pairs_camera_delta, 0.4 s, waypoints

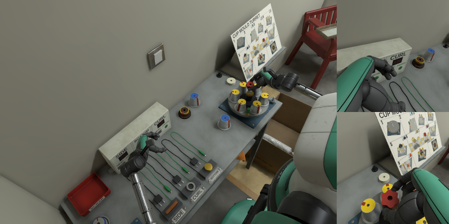R 413 -134 1145, -52 39 76, 26 -77 58, 20, tips 15 22 124, 17 69 126, 6 45 63, -10 42 56, -22 42 51. L -36 133 973, 68 13 72, 50 65 -58, 54, tips 15 -12 125, 24 -81 126, 7 -81 125, -10 -40 66, -22 -39 59. Base. Camera 1000, -10 -62 -78

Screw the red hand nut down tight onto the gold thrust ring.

R: position x=+8 y=+11 z=+1 rotation rx=-0.1 ry=-0.7 rz=-0.9 grip=-15 thumb thumb_x=+2 thumb_y=+21 thumb_z=-5 index index_x=+2 index_y=-21 index_z=-6 middle middle_x=+0 middle_y=+0 middle_z=+0 ring ring_x=+0 ring_y=+0 ring_z=+0 little little_x=+1 little_y=+0 little_z=+0 | L: position x=+0 y=+0 z=+0 rotation rx=-0.1 ry=-0.1 rz=+0.1 thumb thumb_x=+0 thumb_y=+1 thumb_z=+0 index index_x=+0 index_y=+0 index_z=+0 ring ring_x=+0 ring_y=+0 ring_z=+0 little little_x=+0 little_y=+0 little_z=-1 | base forward=+0 left=+0 turn_left=+0.0
